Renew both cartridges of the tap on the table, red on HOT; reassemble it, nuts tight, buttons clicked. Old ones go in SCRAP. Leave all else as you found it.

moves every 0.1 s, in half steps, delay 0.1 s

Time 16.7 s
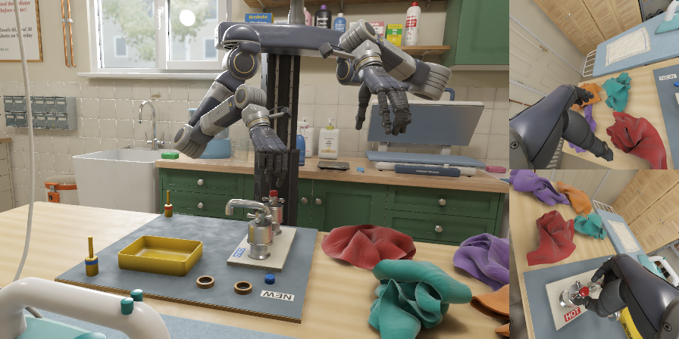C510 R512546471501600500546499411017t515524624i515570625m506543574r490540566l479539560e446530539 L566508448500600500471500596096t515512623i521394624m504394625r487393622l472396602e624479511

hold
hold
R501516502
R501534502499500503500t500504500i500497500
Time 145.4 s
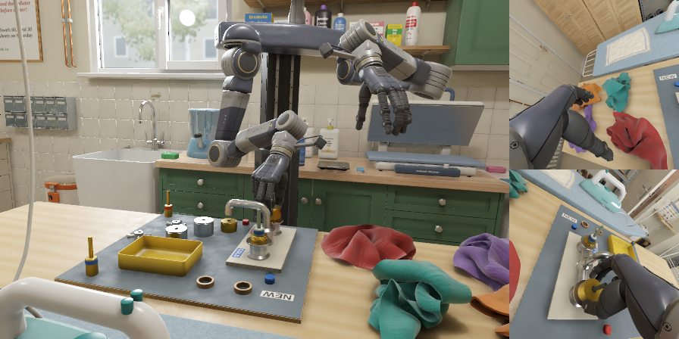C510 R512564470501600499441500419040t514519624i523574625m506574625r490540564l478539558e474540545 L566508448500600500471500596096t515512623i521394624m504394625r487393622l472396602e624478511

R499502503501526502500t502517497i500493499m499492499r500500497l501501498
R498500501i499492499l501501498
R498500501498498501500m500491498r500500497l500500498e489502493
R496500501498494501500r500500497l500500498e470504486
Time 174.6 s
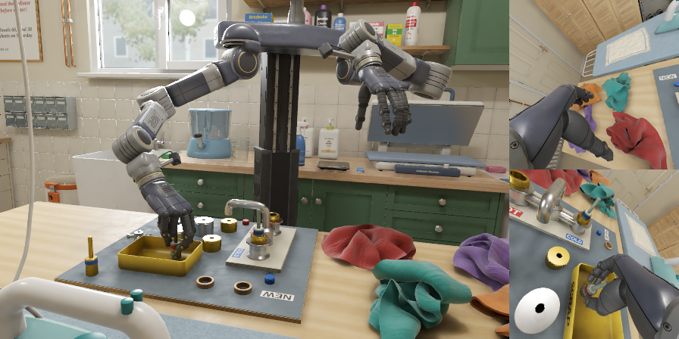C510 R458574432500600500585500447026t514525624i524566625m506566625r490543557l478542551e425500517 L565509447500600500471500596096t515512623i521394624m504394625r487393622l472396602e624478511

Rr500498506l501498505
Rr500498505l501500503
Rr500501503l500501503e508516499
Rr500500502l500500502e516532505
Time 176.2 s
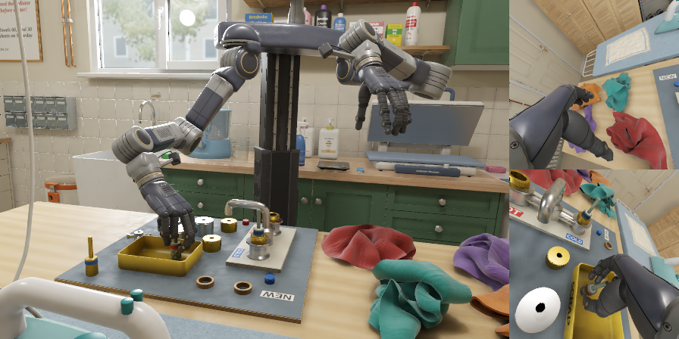C510 R457574433500600500585500447034t515522624i524571625m506571625r490540566l478539560e445523519 L565509448500600500471500596096t515512623i521394624m504394625r487393622l472396602e624478511

Re536516487
Re535514485
R503480503
R501454502
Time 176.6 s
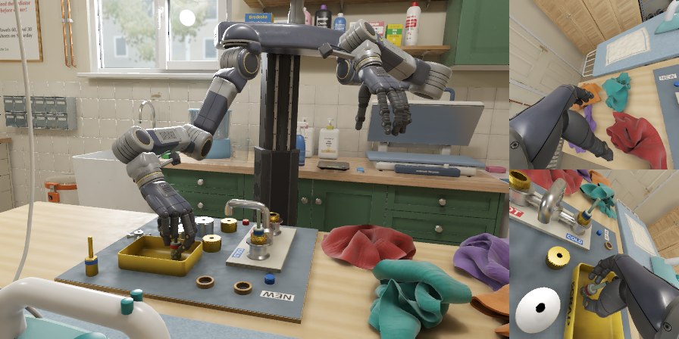C510 R458574433500600500585500447034t515522624i524571625m506571625r490540566l478539560e453527517 L565509447500600500471500596096t515512623i521394624m504394625r487393622l472396602e624478511

R499432503500502500500
R500422506500506500500
R495434525500516500500
R488454548500526500500
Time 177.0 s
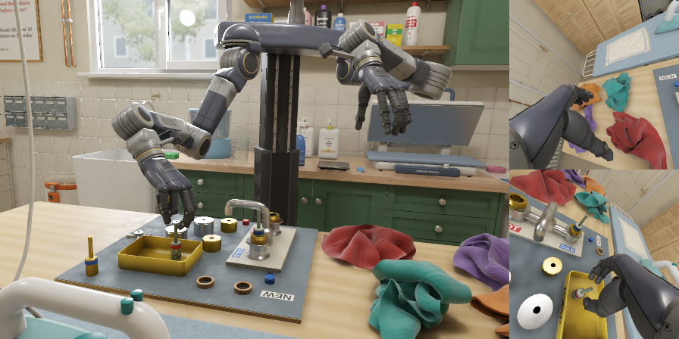C510 R457559433500600499583500444034t515522624i524571625m506571625r490540566l478539560e452527517 L565509447500600500471500596096t515512623i521394624m504394625r487393622l472396602e624478511

R485472564502532499500
R481482571502534499500
R479490572500534500500
R481496571500536500500
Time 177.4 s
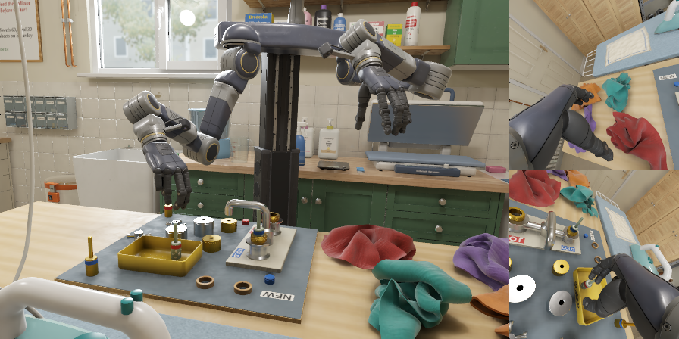C510 R453554447500600500566500425034t515522624i524571625m506571625r490540566l478539560e457533528 L565508448500600500471500596096t515512623i521394624m504394625r487393622l472396602e624478511

R481498573500536500500
R479498574500534500500
R479500574502534499500
R479502574502534499500
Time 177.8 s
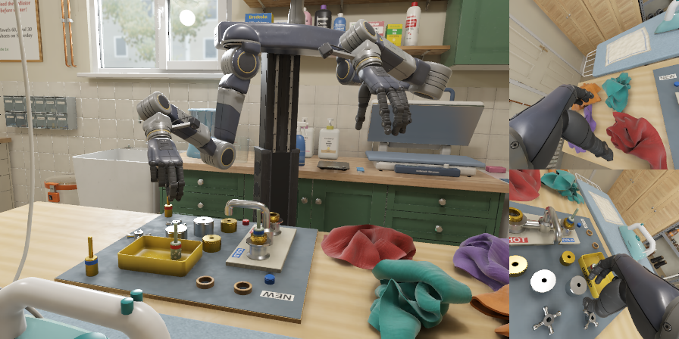C510 R448554463500600499544499410034t515522624i524571625m506571625r490540566l478539560e469539539 L565509448500600500471500596096t515512623i521394624m504394625r487393622l472396602e624478511

R481502571500534500500
R481504571500534500500
R479504572502534499500
R479504572503536501500
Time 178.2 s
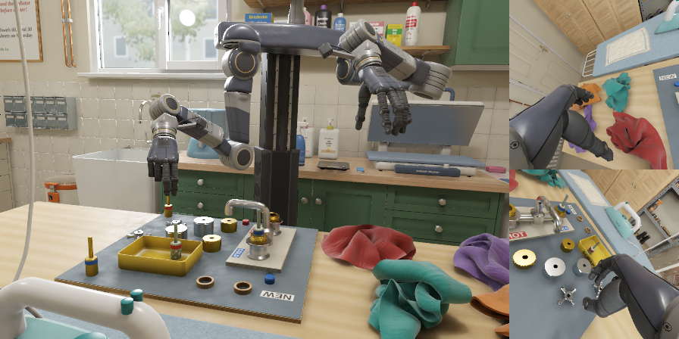C510 R444555478500600499518499402034t515522624i524571625m506571625r490540566l478539560e484541546 L565509448500600500471500596096t515512623i521394624m504394625r487393622l472396602e624478511

R479506572501536502500
R479506574500534500500
R479506574502534499500e548492512
R479508572502534499500e542490514
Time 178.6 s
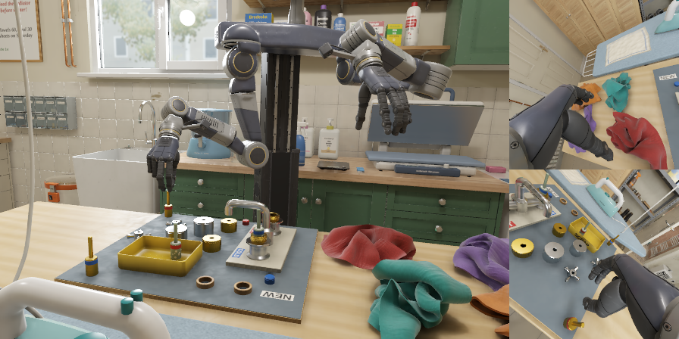C510 R439556494500600499491499400034t515522624i524571625m506571625r490540566l478539560e497540549 L566509448500600500471500596096t515512623i521394624m504394625r487393622l472396602e624478511

R482506562500530500500
R486504549500524500500
R493504530500514500500
R497502511
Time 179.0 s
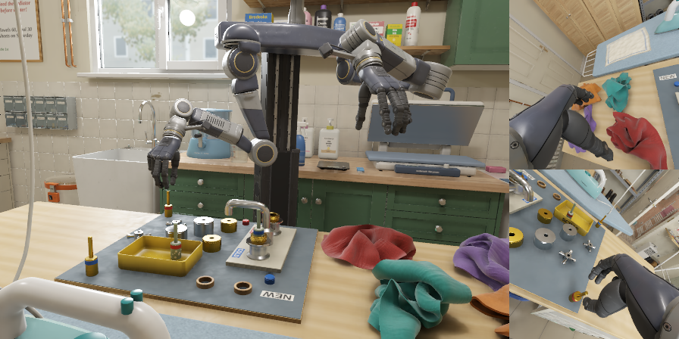C510 R436557506500600499471500404034t515522624i524571625m506571625r490540566l478539560e506538551 L566508448500600500471500596096t515512623i521394624m504394625r487393622l472396602e624478511

hold
hold
R500522500
R498546501t500505500i500496500m500497501
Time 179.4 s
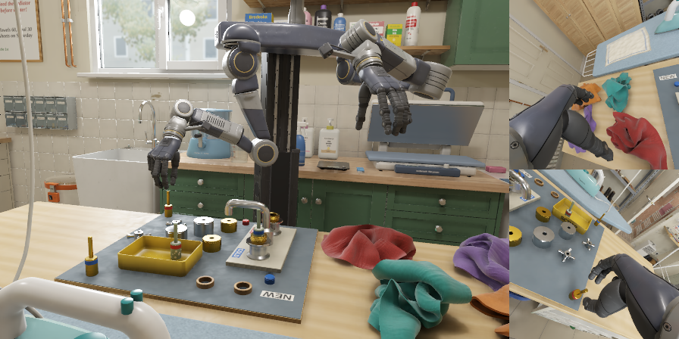C510 R435558506500600499470499405034t515522624i524571625m506571625r490540566l478539560e506538551 L566509448500600500471500596096t515512623i521394624m504394625r487393622l472396602e624478511

R501560502i500495500m500496501
R501562502501500502500t500505500i500495500m501496500
R501552502t500505500i500495500m501494500
R501534502t500504500i500495500m500495500
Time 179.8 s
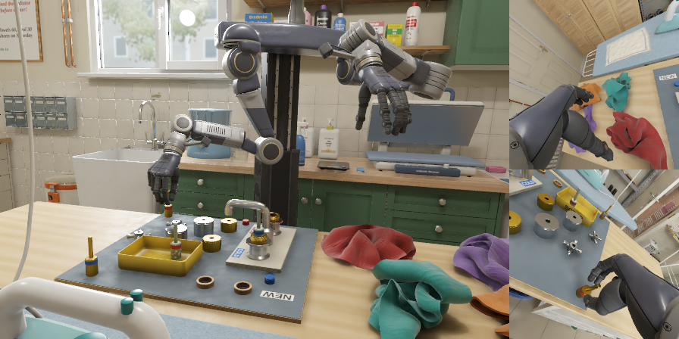C510 R435570506500600500470500405025t515527624i524567625m506568626r490540566l478539560e511536553 L566509448500600500471500596096t515512623i521394624m504394625r487393622l472396602e624478511

R501518502500500500500t500504500i500495500m500495500
Rt500499500i500495500m500494500
R499502503t500504499i499498500m500498499
Rt501512497i499497499m500496498r500501498l501501498
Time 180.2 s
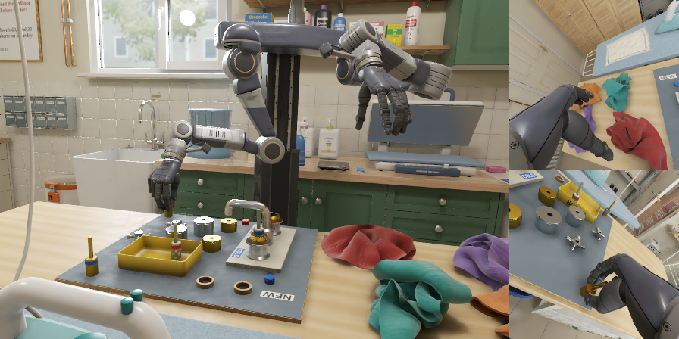C510 R435575506500600500470500405018t515528625i524561626m507561626r490540566l478539560e512536553 L566509448500600500471500596096t515512623i521394624m504394625r487393622l472396602e624478511

Rt501519494i499495498m499495497r500500497
Rt501518494i499493497m499493497r500500497l501500497
Rt501518495i498491497m499491497r500500497l501500497
Rt501516495r500500497
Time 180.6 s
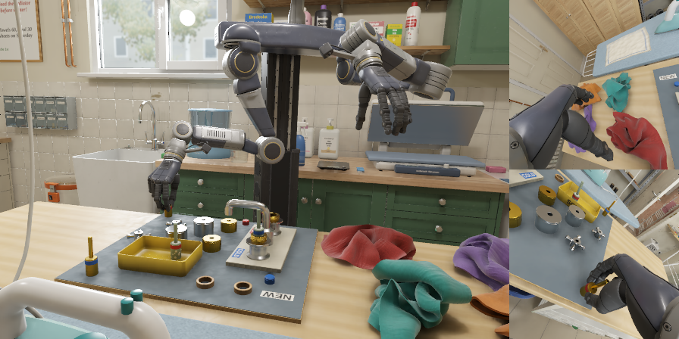C510 R435575506500600500470500405015t515532624i524562625m506562625r490540563l479539557e512536553 L566509448500600500471500596096t515512623i521394624m504394625r487393622l472396602e624478511

Rr500500497l500500498
Rr500500497l500500498
R501496502
R503480501500496500500r500501497l500501498
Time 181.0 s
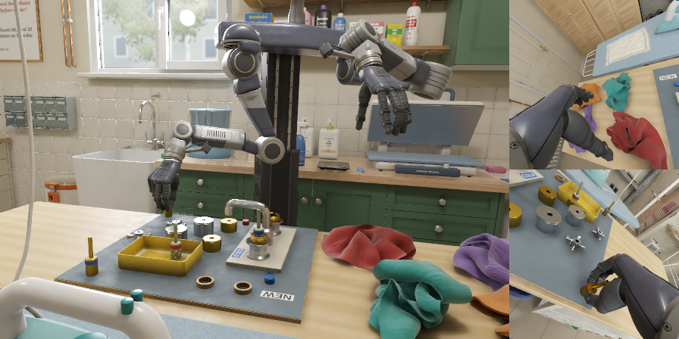C510 R435575506500600500470500405015t515532624i523562625m505561626r490540559l479540554e512536553 L566509448500600500471500596096t515512623i521394624m504394625r487393622l472396602e624478511

R510464497500490500500
R528458489500480500500
R548460480500470500500r499501499l500501499
R559466475500464500500
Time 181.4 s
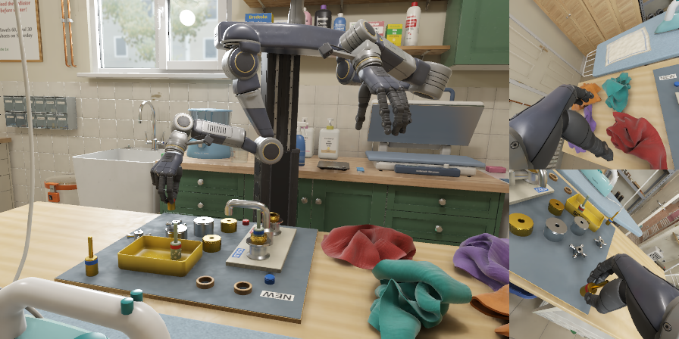C510 R439568504500600500481500402015t515532624i523562625m505561626r490541557l479541552e510536553 L565509448500600500471500596096t515512623i521394624m504394625r487393622l472396602e624478511

R564474471500464500500
R564480471499464498500r500502499l500501499
R565484473499464498500
R565484473500464500500
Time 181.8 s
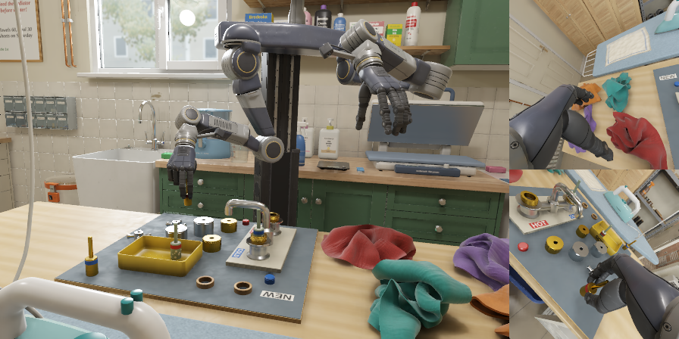C510 R453562498500600500509501400015t515532624i523562625m505561626r490542556l478542551e511536557 L566509448500600500471500596096t515512623i521394624m504394625r487393622l472396602e624478511

R567486472500464500500
R566488471499464498500
R566488471499464498500
R566490471499464498500
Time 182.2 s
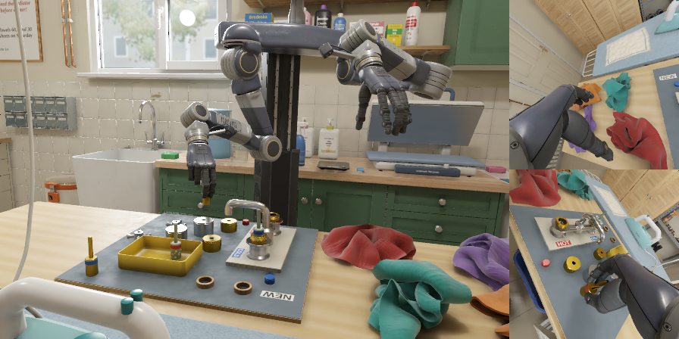C510 R468560491500600501536501407015t515532624i523562625m505561626r490543556l478542551e509536561 L566509448500600500471500596096t515512623i521394624m504394625r487393622l472396602e624478511

R566490471497466499500
R567490472500466500500
R567490472500464500500t500517495
R566492471499464498500
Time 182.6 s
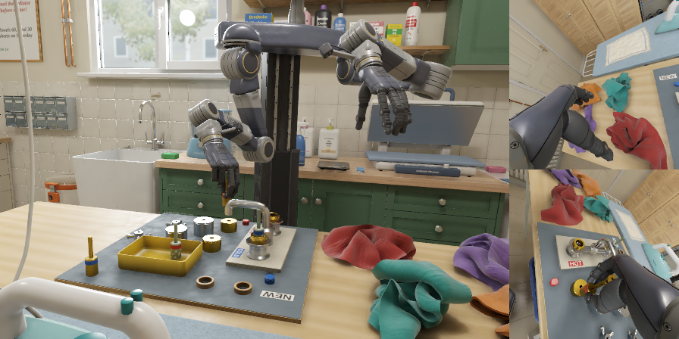C510 R483558484499600501559501420015t515532624i524562625m505561626r490543556l478542551e502537561 L566509448500600500471500596096t515512623i521394624m504394625r487393622l472396602e624478511

R566492471499464498500
R566492471499464498500
R566492471499466498500
R566492471498466501500
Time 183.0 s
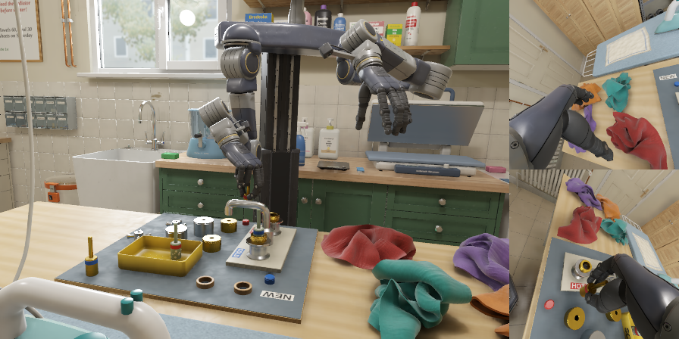C510 R497556477500600501579501439015t515532624i524562625m505561626r490543556l478542551e493540556 L566509448500600500471500596096t515512623i521394624m504394625r487393622l472396602e624478511

R565494473498466501500
R556494478499470498500
R541496483499478498500
R520496491
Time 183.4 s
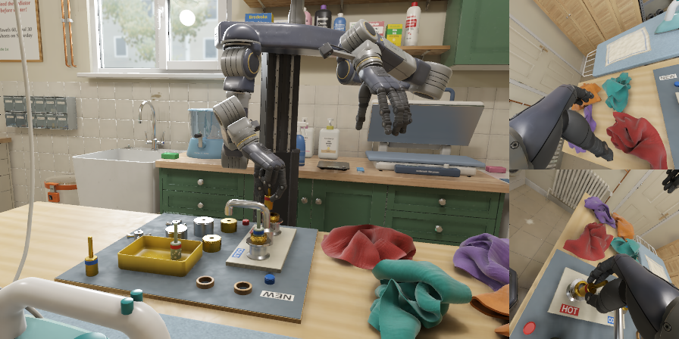C510 R510555471499600501591501460015t515532624i524562625m505561626r490543556l478542551e483541546 L566509447500600500471500596096t515512623i521394624m504394625r487393622l472396602e624478511

R506498500
R501498504499500498500
hold
hold
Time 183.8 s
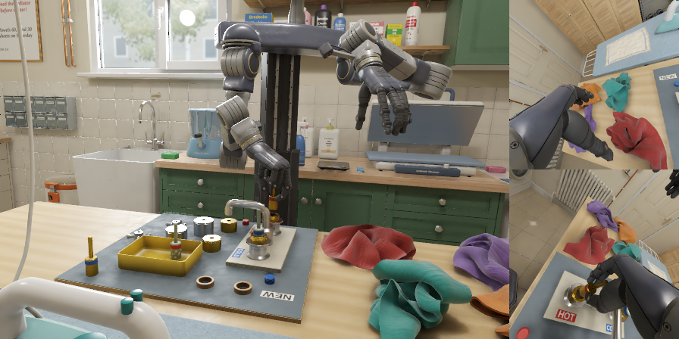C510 R512555470500600500593500462015t515532624i524562625m505561626r490543556l478542551e481541543 L566508448500600500471500596096t515512623i521394624m504394625r487393622l472396602e624478511

hold
hold
R498498501
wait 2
R501498502
